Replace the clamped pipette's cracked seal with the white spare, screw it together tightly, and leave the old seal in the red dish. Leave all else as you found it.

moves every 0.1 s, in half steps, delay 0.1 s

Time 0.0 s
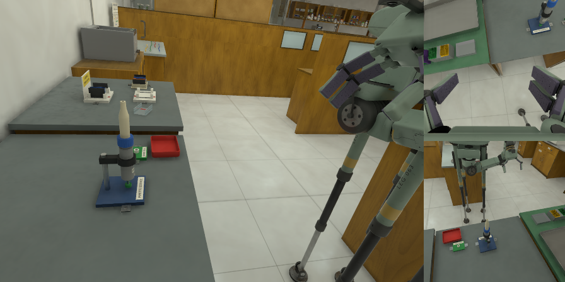C527 R551522331443580482494517598120e648537337

hold
B505500500
B517500500
B532500500
B546500500
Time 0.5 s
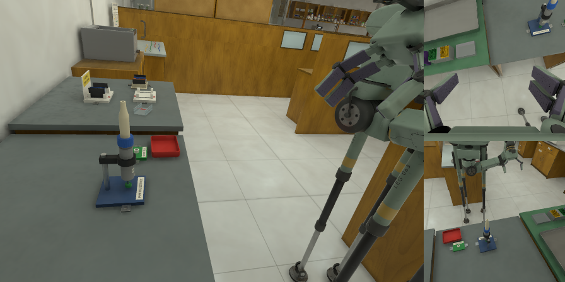C527 R547521331443580482494517598120e646538337

B553500500
B556500500
B551500500
B541500500
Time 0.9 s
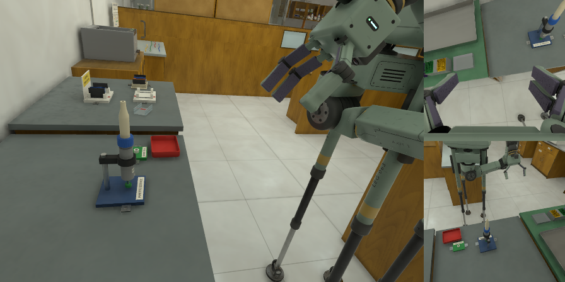C527 R523522331443580482494518598120e624538337

B528500500
B513500500
hold
hold
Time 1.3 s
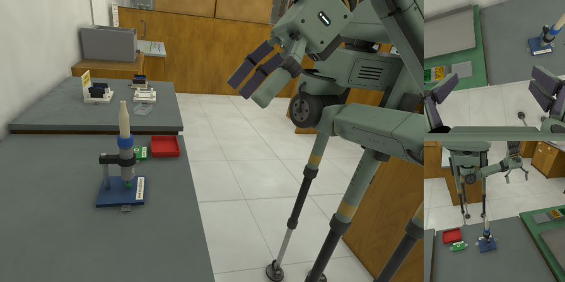C527 R512522331443580482494518598120e610537337

hold
hold
hold
hold
R487502513493506492460e499472505
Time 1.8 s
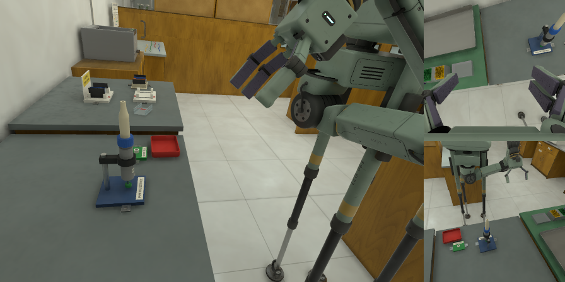C527 R513522331443580482494518598120e611537337

R469506526487512487460e492446510
R457508538483518480460e471440506
R450510545481522476460
R445510548483524475460
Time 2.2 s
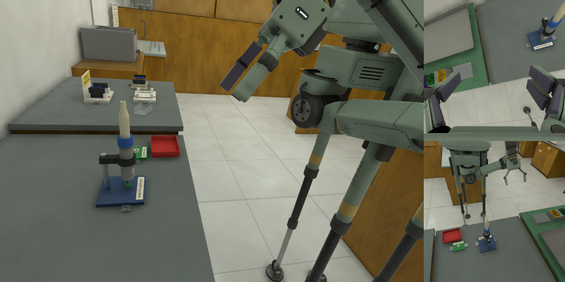C527 R508523336449584480504526597110e608529338

R443510549484526477462
R441510553484528477500
R441512553486530478500
R439512554489532478500
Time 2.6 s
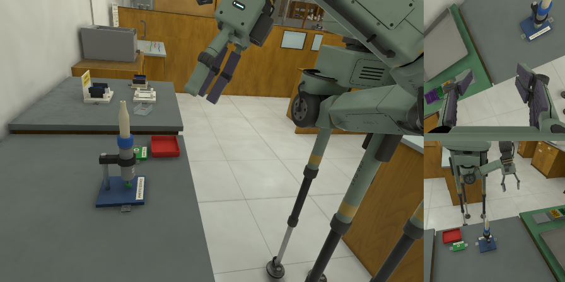C527 R497525345459589478524534591079e593518339

R438512552491532482500e413488504
R432514558491536489500e413500504
R429516560492538495500e427502507
R437514555498534492500e437490515
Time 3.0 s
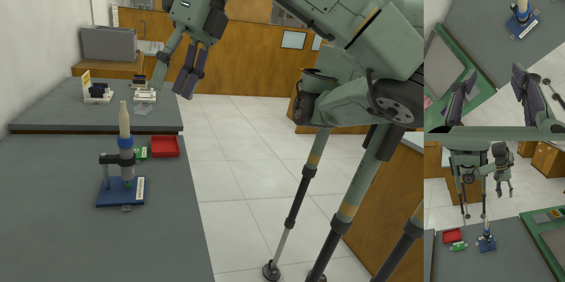C527 R481528358468592480553536577064e574515340

R442514554502532485500e429484522
R444516550504532479500
R446518549505532478500
R445520548505532478500
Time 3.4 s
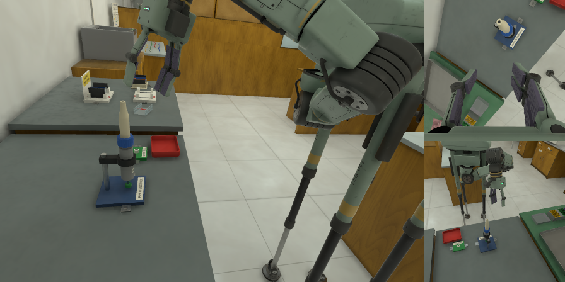C527 R468531370474596487574528561064e558512344

R446522547505532478500
R448526546505532478500
R453532542505532481500
R466544532504530484500
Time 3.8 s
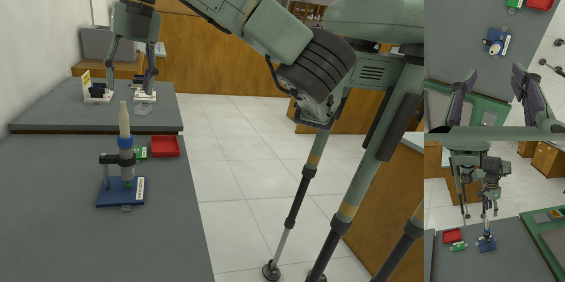C527 R456536380489599496590511541064e539513352

R477556521502530485500
R487572510502532492500
R496582505501534497500e499538482
R502568499500528500500e515516482
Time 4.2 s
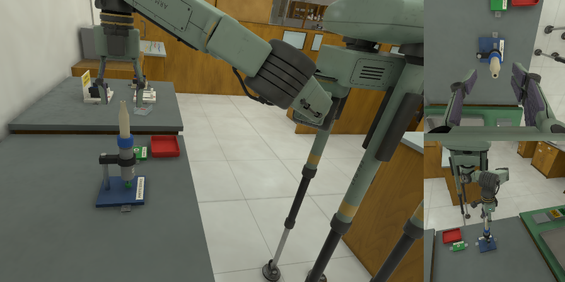C527 R451548385500600500598500519064e529520356

R502546499501520502500e513506487
R500522500
R500506500500502500500
hold
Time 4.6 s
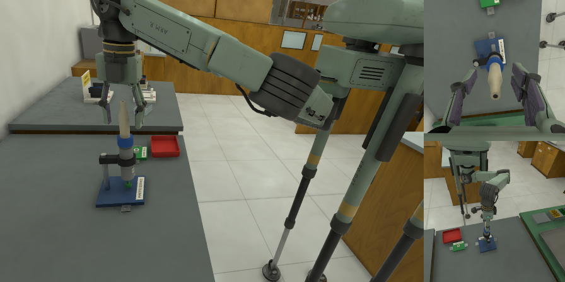C527 R451559385500600500600500504064e531523353

hold
R500508500500508500482
R500520500500518500500
R501528497500526500500
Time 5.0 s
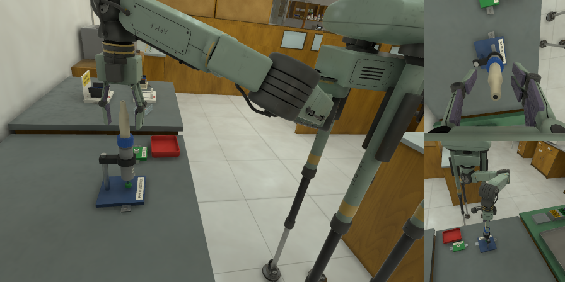C527 R451560385500600500600500501064e531523353

R502532499500530500500
R502530499500530500500
R500526500500524500500
R500520500500514500500
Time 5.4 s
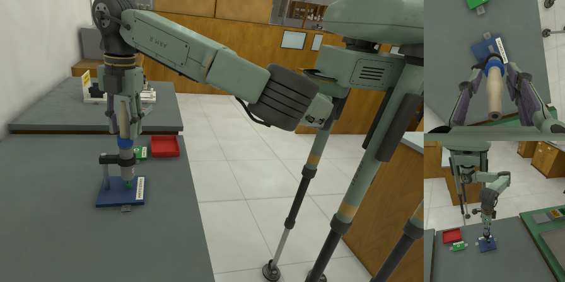C527 R451566385500600500598500480046e532527351

R500514500500512500500
R502508499500536500500e505498497
R502504499500566500500e509484499
R500500500500582500500
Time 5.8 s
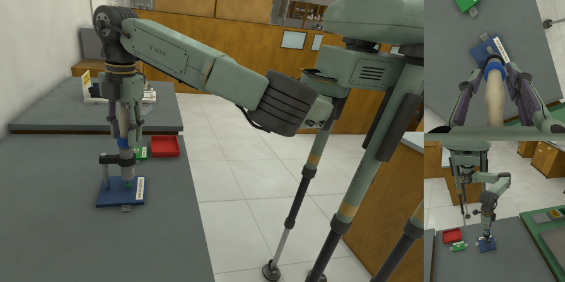C527 R451569385500600500595500469046e532529350

R498498501500584500500
R500500500500586500500
R500500500500586500500
R500500500500584500500e505486501
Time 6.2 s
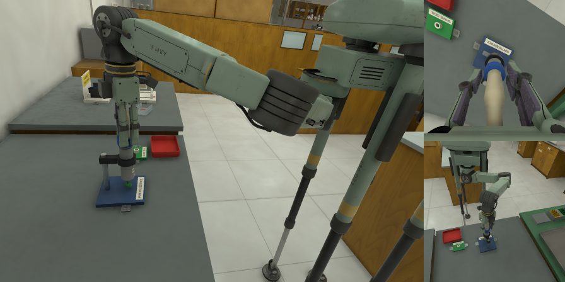C527 R451569385500600500554500416046e532529350

R500500500500578500460
R500498500500546500460
R500500500500506500460
R500500500500452500460
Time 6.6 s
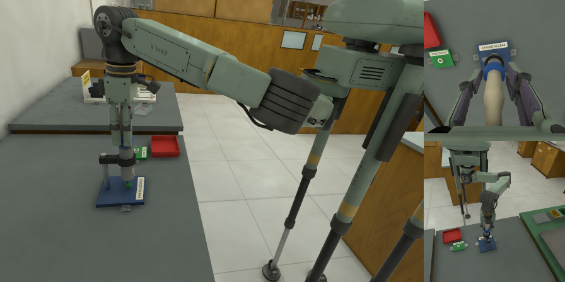C527 R451569385500600500507500400045e532528350

R500500500500408500490
R499500498500390500490
R502500499500388500490
R501500502500386500500e506474506
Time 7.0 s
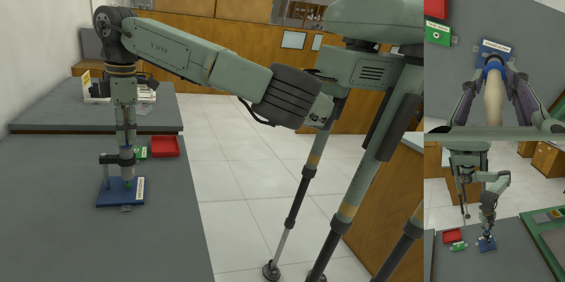C527 R451569385500600500556500417037e533525351

R501500502502384499500
R501500502502388499500
R501500502500386500500
R501500502500386500500e503486505
